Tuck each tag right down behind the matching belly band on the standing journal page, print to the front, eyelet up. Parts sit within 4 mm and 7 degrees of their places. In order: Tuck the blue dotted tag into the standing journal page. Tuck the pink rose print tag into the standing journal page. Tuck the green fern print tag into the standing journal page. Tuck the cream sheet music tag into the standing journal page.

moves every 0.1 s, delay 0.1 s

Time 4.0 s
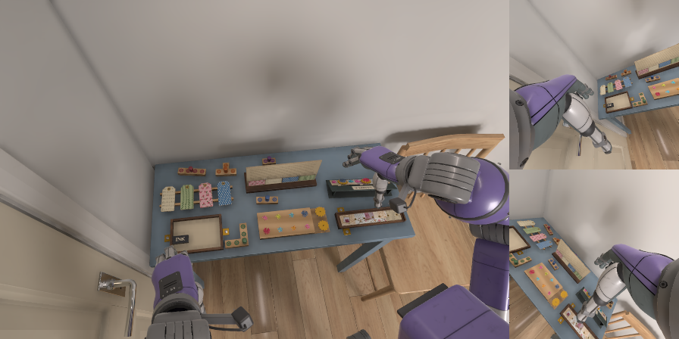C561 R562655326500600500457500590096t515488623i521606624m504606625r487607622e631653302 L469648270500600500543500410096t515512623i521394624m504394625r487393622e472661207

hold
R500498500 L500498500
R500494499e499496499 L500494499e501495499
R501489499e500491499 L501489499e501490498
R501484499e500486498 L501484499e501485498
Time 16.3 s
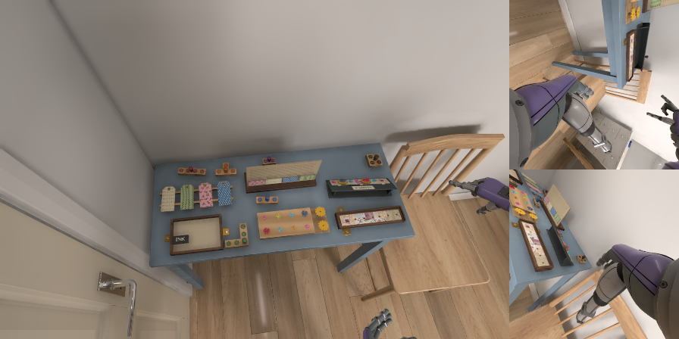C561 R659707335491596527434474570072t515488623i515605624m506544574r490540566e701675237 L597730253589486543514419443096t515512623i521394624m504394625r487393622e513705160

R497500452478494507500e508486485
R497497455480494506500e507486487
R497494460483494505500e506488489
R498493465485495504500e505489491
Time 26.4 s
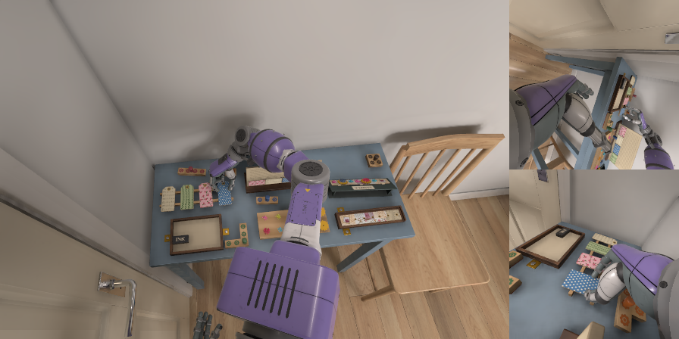C561 R472740362505593463401500487017t516524624i516568625m506544569r490540561e534669332 L468730256529486595552419472096t515512623i521394624m504394625r487393622e479706131

Rt500513497i501487497m500500497
Rt501514497m500500497r500501498
Rt501515496i502485496m500501498r500501498
R500501500500500500500t501516496i502484496m500501498
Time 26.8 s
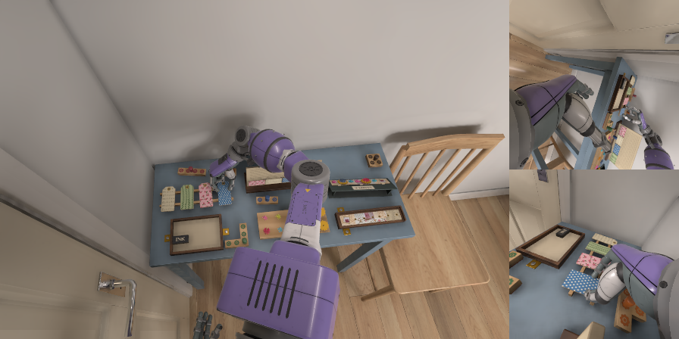C561 R471740362505593463401500487017t516524624i515568625m506544565r490542558e534669332 L468730256529486595552419472096t515512623i521394624m504394625r487393622e479706131

R500497500502500500500t501517495i502483495
R499492499505500501500t501518495i502482494
R496482496509500501500t501517496i502484495m500500499r500501499
R494474493513500502500t500510498i501490498e528481496
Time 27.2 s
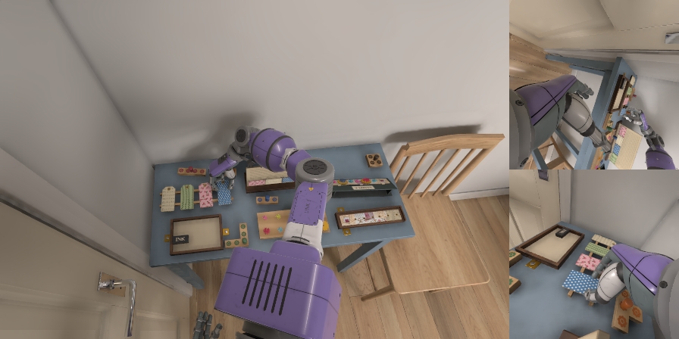C561 R471738362504595468401500487017t516524624i515568625m506545564r490542557e536667332 L468730256529486595552419472096t515512623i521394624m504394625r487393622e479706131

R496471490516500502500t500509498i501491498e533488489
R503472488517501502500t500510498i501490498e537495482
R512474486518500503500t500509498i501491498e540496477
R520478484518500503500t500512497i502489497e541500471
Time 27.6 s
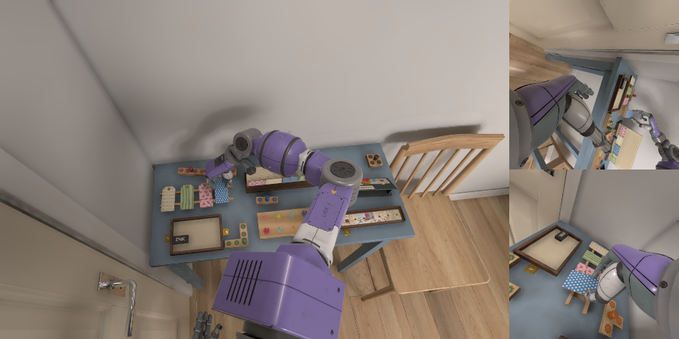C561 R471726358501600493401500488017t516524624i515568625m506545563r490543556e550661328 L468730256529486595552419472096t515512623i521394624m504394625r487393622e479705131

R526482484518500502500t501514497i503487496
R532486484518500502500t501516496i503484495
R535491486517500502500t501518495i502482494
R536493488518500503500t501520494i502481494
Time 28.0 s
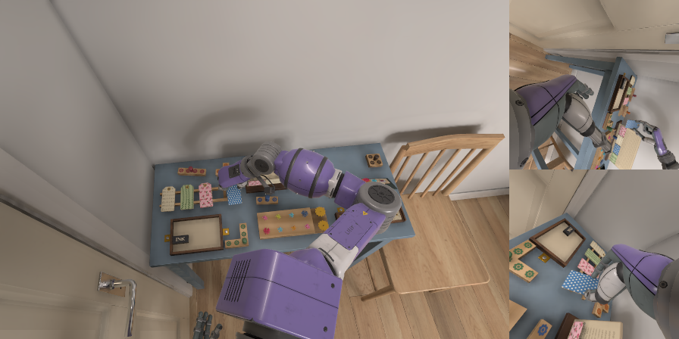C561 R483718352498598520401500488017t515524624i516568625m506545563r490543556e568662313 L468730256529486595552419472096t515512623i521394624m504394625r487393622e479705131

R537495491518500502500t501517495i502484495m500501499
R536496495518500502500t502520494i503481494
R534498499517500502500t501519494i502482494e520495454
R532499503517500502500t500512497i501488497r500500499e515490461
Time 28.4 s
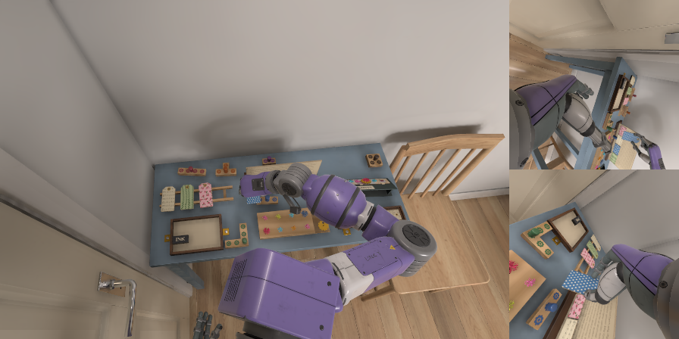C561 R499715350494588547401500489017t516524624i516568625m506545562r490543556e581663290 L468730256529486595552419472096t515512623i521394624m504394625r487393622e479705131

R530500506518500502500t500508498i501493498e511492464
R528500509518500502500e508497466
R526501511518500502500
R527501512518500502500
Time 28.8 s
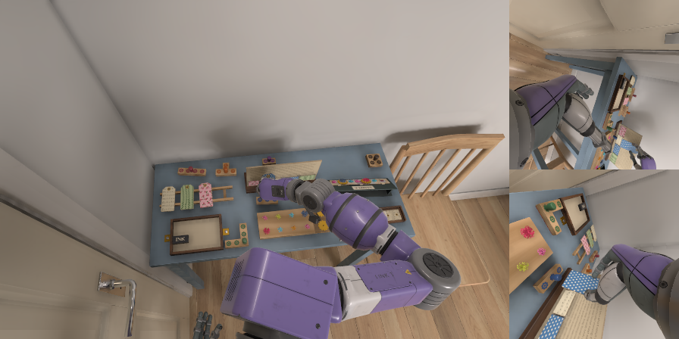C561 R512714354492572569401500489018t515524624i515568625m506545562r490543555e586660274 L468730256529486595552419472096t515512623i521394624m504394625r487393622e479705131

R529502512518500502500e495520468
R531502512518500502500
R529503510519500502500
R526504509519500502500
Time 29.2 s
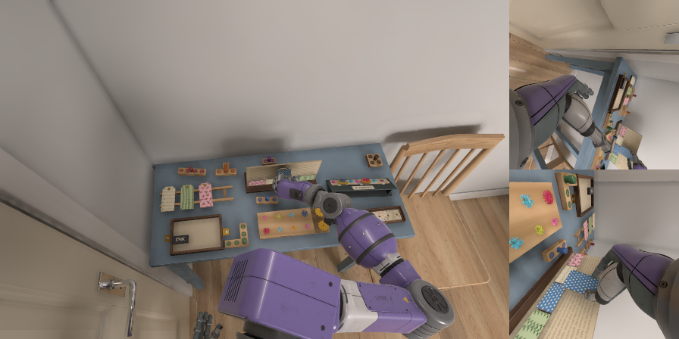C561 R525714360490551585401500489018t516525624i516568625m506546562r490543555e583669259 L468730256529486595552419472096t515512623i521394624m504394625r487393622e479705131

R518503507516500501500t500509498i501491498
R510502505512500501500t500508498i501492498e483522491
R503502503506500500500
hold
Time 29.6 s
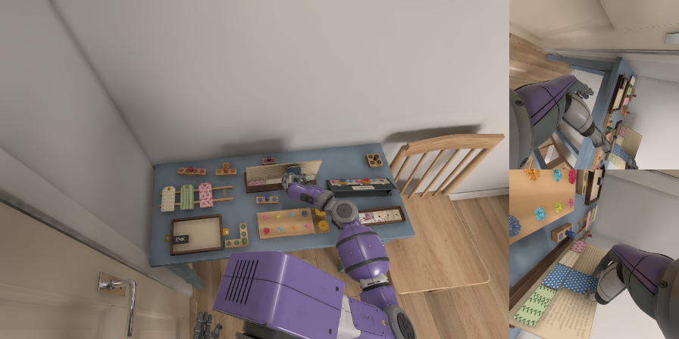C561 R531715362489532594401499489018t515525624i516568625m506545562r490543555e572687250 L468730256529486595551419472096t515512623i521394624m504394625r487393622e479706131

hold
hold
hold
R500500503500500501500
R500500504
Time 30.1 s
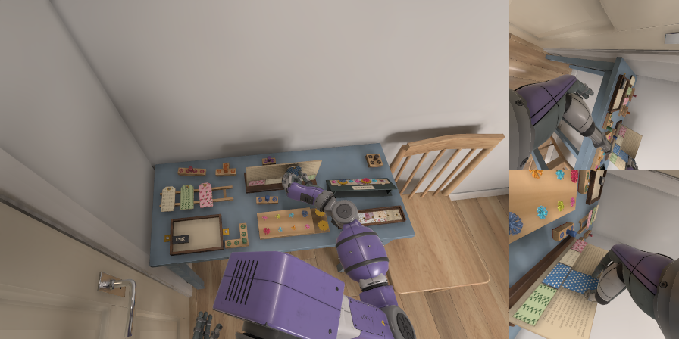C561 R531715363489531594401500489018t515524624i516568625m506546562r490543555e571687250 L468730256529486595552419472096t515512623i521394624m504394625r487393622e479706131

R499501504
R499502503499500500500
R500504501
R500505501498500500500
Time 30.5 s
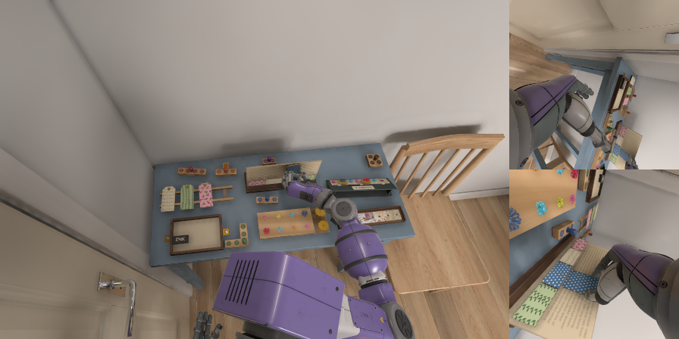C561 R531716364489532594401499489018t515524624i516568625m506546562r490543555e571688251 L468730256529486595552419472096t515512623i521394624m504394625r487393622e479706131

R500505501
R500504501498500499500
R500505500
R500505500498500500500
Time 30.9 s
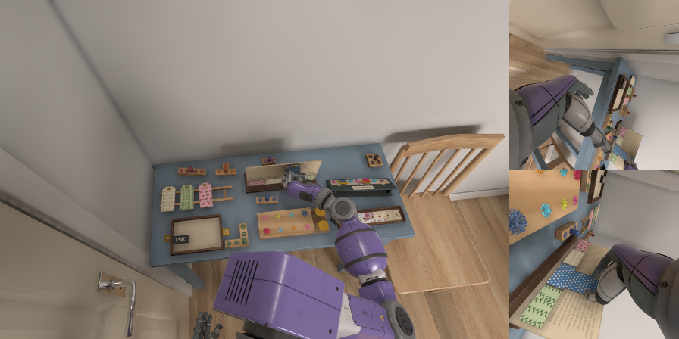C561 R531718365489535593401499489018t515524624i516568625m506545562r490543555e572688252 L468730256529486595552419472096t515512623i521394624m504394625r487393622e479706131

R500505501498500500500
R500505501
R500505500499500500500
R500505500
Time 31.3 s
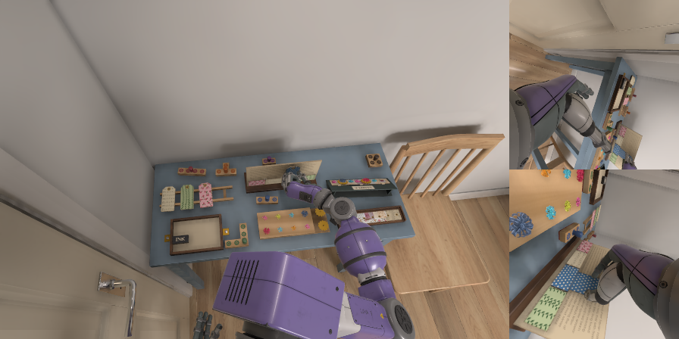C561 R531720365489536593401499489018t515524624i516568625m506546562r490543555e572688253 L468730256529486595552419472096t515512623i521394624m504394625r487393622e479706131

R500505501499500500500
R499505501
R499505500499500499500
R500506500
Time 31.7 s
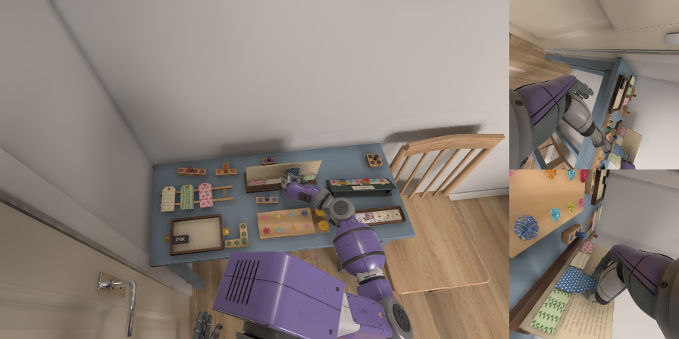C561 R531722365489538592401499489018t515524624i516568625m506545562r490543555e571689254 L468730256529486595552419472096t515512623i521394624m504394625r487393622e479706131

R501506500499500500500
R500505500
R500505500
R500505500
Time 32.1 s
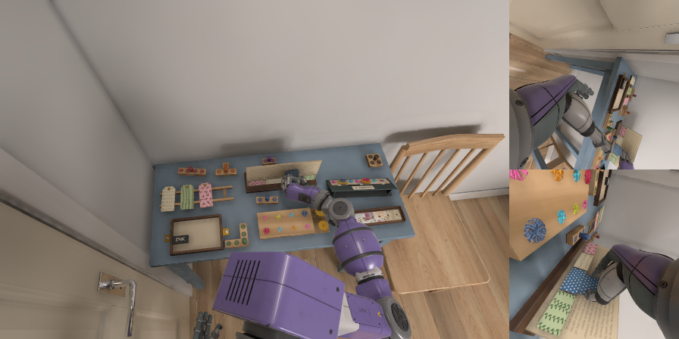C561 R531725365489539592401499489018t515524624i516568625m506546562r490543555e571689254 L468730256529486595552419472096t515512623i521394624m504394625r487393622e479706131

R500506500
R500506500
R500505499
R500504499
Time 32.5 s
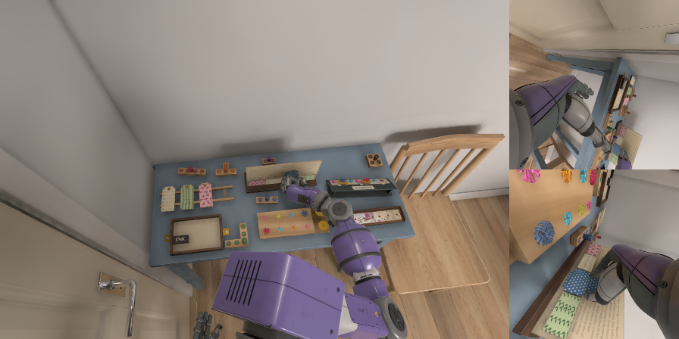C561 R531727365489539592401499489018t515524624i516568625m506546562r490543555e569691254 L468730256529486595552419472096t515512623i521394624m504394625r487393622e479706131

hold
Rt502510498i501490497
R500501500t502513498i501487497
Rt503515497i502485496
Ri502486496m500499501r500500501
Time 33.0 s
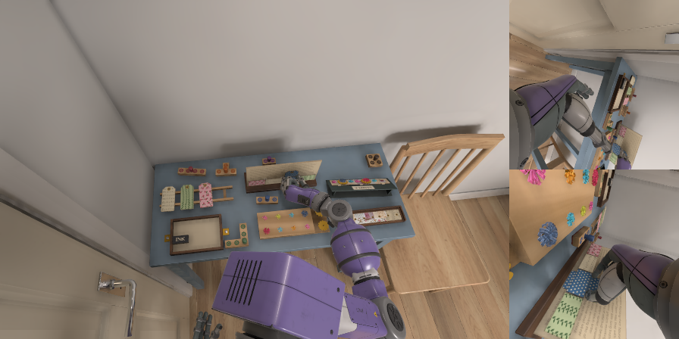C561 R531728365489539592401499489018t514524624i515568625m506546562r490543555e569691254 L468730256529486595552419472096t515512623i521394624m504394625r487393622e479706131

Rt501507498i501494498m500499504r500499503
Rt501495500i500506500m500499506r500497507
Rt501488500i500513500m500498508r500498506
Rt501487500i500515500m500499508r500499506
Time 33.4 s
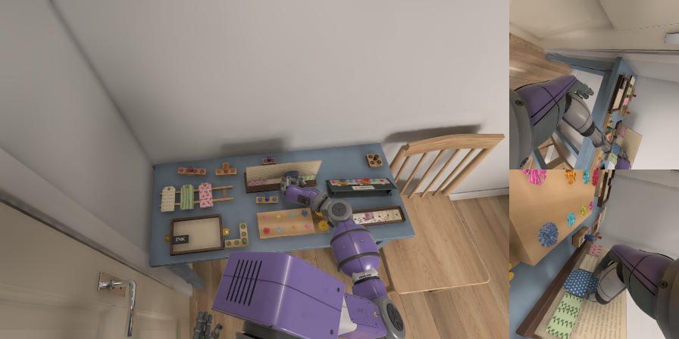C561 R531728365490539592401499489017t514524624i515568625m506544566r490542558e569691254 L468730256529486595552419472096t515512623i521394624m504394625r487393622e479706131

Rt501488500i500511500r500500505
Rt500490500i500504500m500501503
Rt500490500i500500501
R501500500499500500500
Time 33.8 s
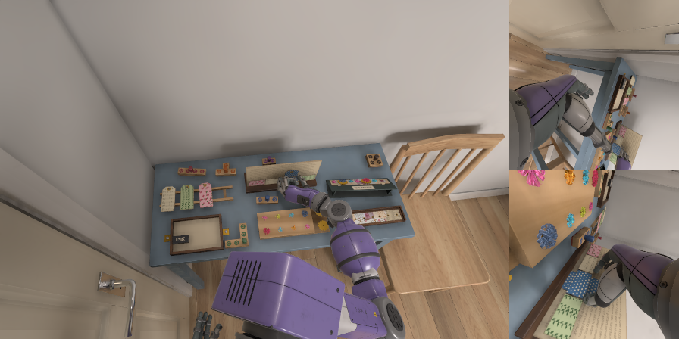C561 R530728365489539592401499489032t515516624i515583625m506543574r490541566e569691254 L468730256529486595552419472096t515512623i521394624m504394625r487393622e479706131

R500498497496500499500t500492500i500499500
R494496493493500499500t500501501i500499500e517480503
R483494490488500498500t500505501
R473494489484500498500
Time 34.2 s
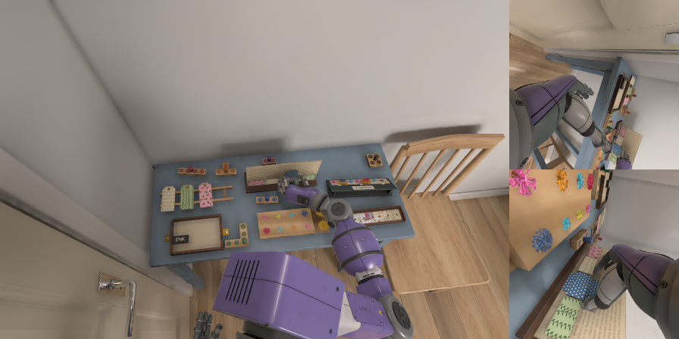C561 R530728363490544589401499489041t515507624i515582625m506544574r490541566e573687255 L468730256529486595552419472096t515512623i521394624m504394625r487393622e479706131

R469495492485500498500
R470497495487499498500
R469498495487499499500e510461549
R467498495486499500500e498488534
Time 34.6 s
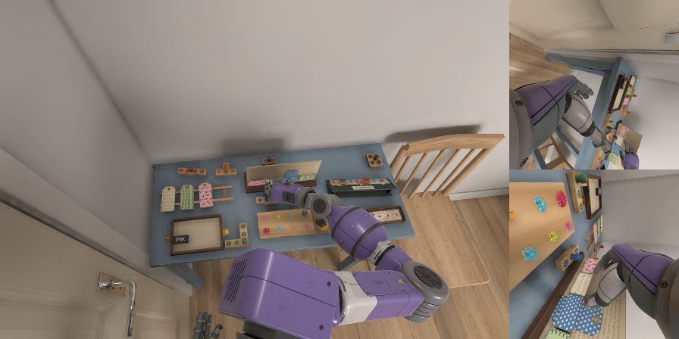C561 R518726360492562578401501489036t515512625i515582626m506544574r490541566e585666271 L468730256529486595552419472096t515512623i521394624m504394625r487393622e479706131

R466498497486500499500
R463498498486501498500
R459498499484501498500
R455498499482500498500
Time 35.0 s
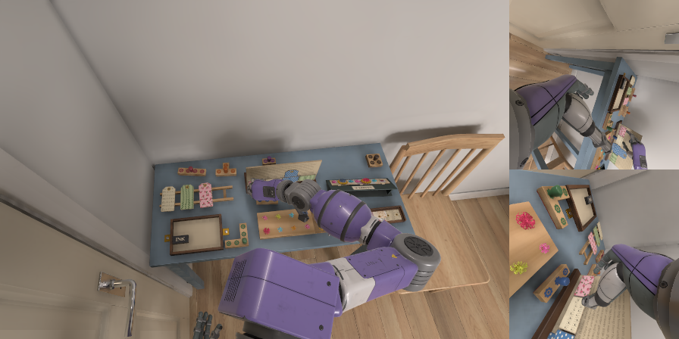C561 R502726357492577563401500488036t515512625i515582626m506544574r490541566e582667284 L468730256529486595552419472096t515512623i521394624m504394625r487393622e479705131

R455499500481499497500
R454500501481499497500
R455502502482500498500
R455504502481500498500
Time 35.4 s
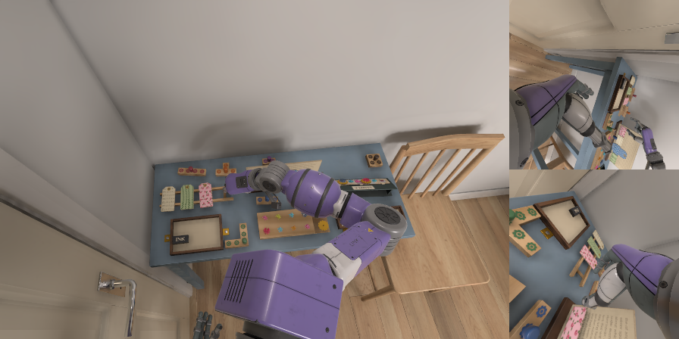C561 R483726357495592540401501487036t515512625i515582626m506544574r490541566e570670305 L468730256529486595552419472096t515512623i521394624m504394625r487393622e479705131

R455506504481499498500
R458509505482499498500
R461513506482500498500
R471514506484500498500
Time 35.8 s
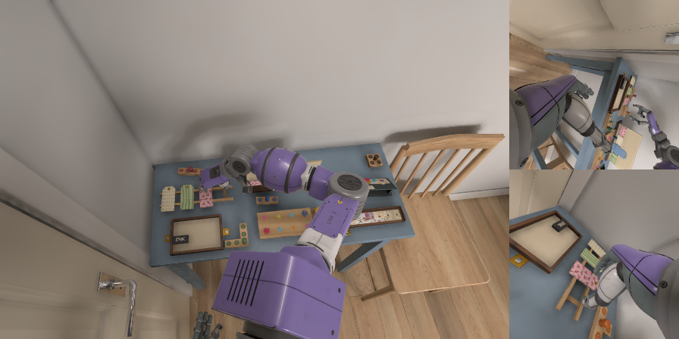C561 R464730357499599512401500486036t515512625i515582626m506544574r490541566e552667324 L468730256529486595552419472096t515512623i521394624m504394625r487393622e479705131

R484511505488500499500
R493508503492500500500
hold
hold
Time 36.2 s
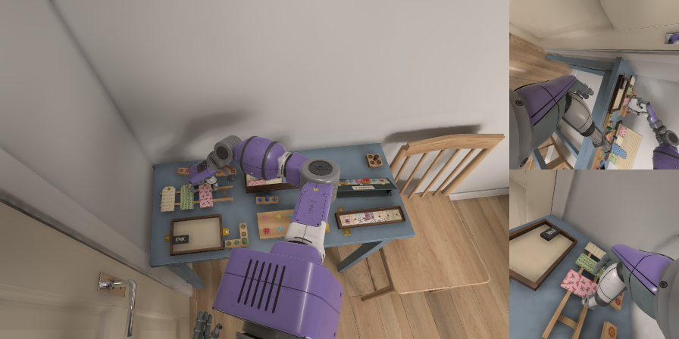C561 R455735359501600493401500487036t515512625i515582626m506544574r490541566e539666332 L468730256529486595552419472096t515512623i521394624m504394625r487393622e479705131

hold
R500508499i500498500
R500515499501500499500t500503500i500495500
R500514500
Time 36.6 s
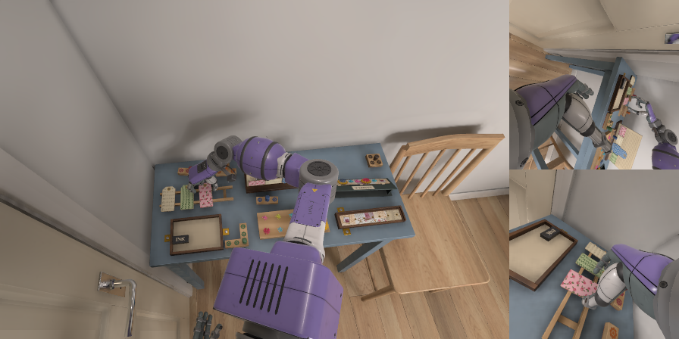C561 R455736359501600493401500486036t515512625i515581626m506544574r490541566e538668331 L468730256529486595552419472096t515512623i521394624m504394625r487393622e479705131

R500509500i500495500
Rt500504500i500495500
Rt500504500i500494500
Rt500504500i500494500
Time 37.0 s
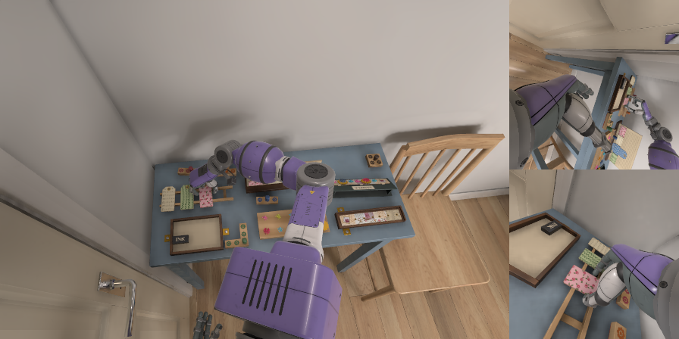C561 R455740359502600493401501487030t515515625i515575626m506544574r490541566e537670331 L468730256529486595552419472096t515512623i521394624m504394625r487393622e479705131

Rt500505500i500497500
R501501500t500506499i500494499
Rt501508498i501492498m500500498r500500498
Rt500509498i501489498m500500497r500500497
R500501500i501490498m500500497
